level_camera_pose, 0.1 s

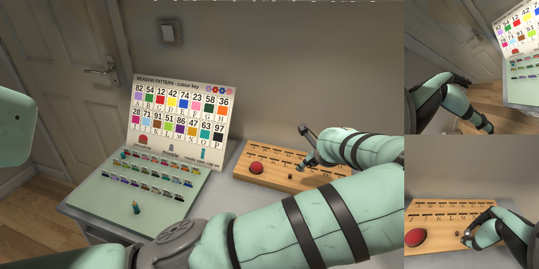R 266 525 536, -49 83 26, 78 28 56, 6, tips 13 26 104, 13 51 106, 6 37 57. L -454 295 442, 0 100 0, 36 0 -93, 81, tips 13 10 103, 18 -89 104, 3 -90 105. Base. Camera 639, -3 59 81, 100 5 0
R567631384451583526578528556006t500500500i500500500m500500500 L387574361500600500536500407081t500500500i500500500m500500500 B500500500

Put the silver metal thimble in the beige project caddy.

R566632386450580533577524559000t500504499i501495499
